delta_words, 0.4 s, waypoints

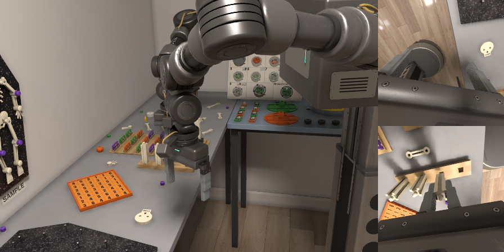R -89 550 1230, -1 100 0, 97 1 -25, 19. L -26 465 778, 0 100 0, -70 0 71, 110. Base. Camera 655, -2 37 93, 100 5 0

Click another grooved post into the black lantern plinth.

R right 24 up 4 away 147 cw 1 close 19 L right 0 B500500500
